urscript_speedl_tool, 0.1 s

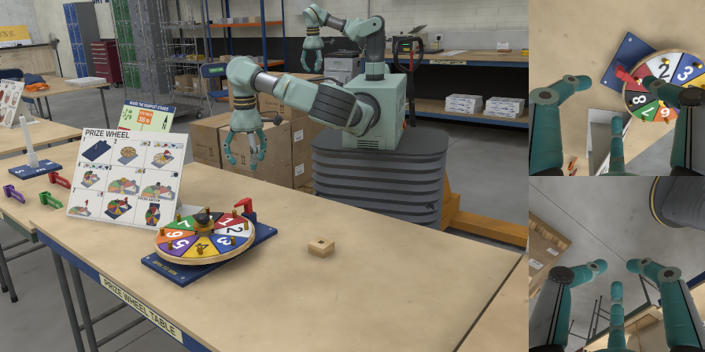R 214 274 2115, 0 100 0, -52 0 -85, 30, tips 0 -23 147, 20 12 147, -20 12 147. L -68 394 1184, 0 100 0, 29 0 -96, 74, tips 0 45 146, 39 -22 147, -39 -22 146. Base. Camera 1404, -2 35 94, 100 6 0

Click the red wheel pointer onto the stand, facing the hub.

halt
